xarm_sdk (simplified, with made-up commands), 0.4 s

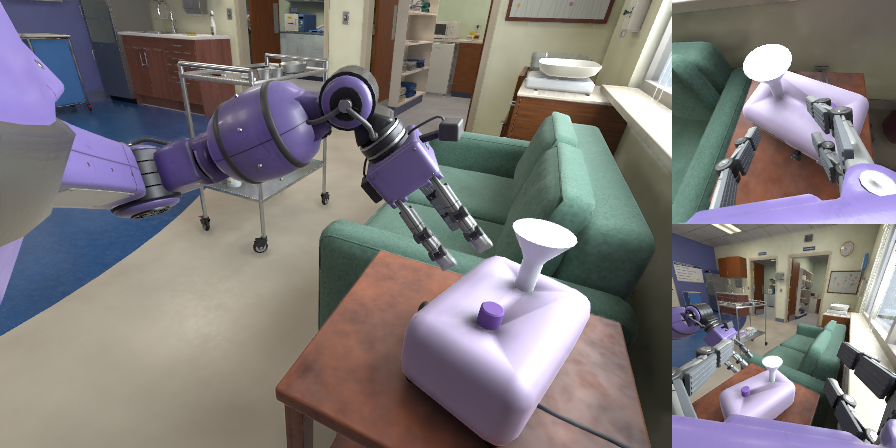R 534 -253 422, 71 70 -7, 69 -71 -15, 128. L 620 57 220, 39 -55 -74, -82 -58 -1, 73. Camera 164 -116 486, 64 58 -49, 68 -73 3
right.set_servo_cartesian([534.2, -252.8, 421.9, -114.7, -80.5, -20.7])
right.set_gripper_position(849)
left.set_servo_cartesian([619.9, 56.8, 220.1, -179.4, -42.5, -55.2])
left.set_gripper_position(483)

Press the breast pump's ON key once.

right.set_servo_cartesian([534.2, -252.7, 422.0, -115.0, -80.5, -20.5])
left.set_servo_cartesian([575.5, 111.5, 145.4, -180.2, -41.9, -63.5])
left.set_gripper_position(92)
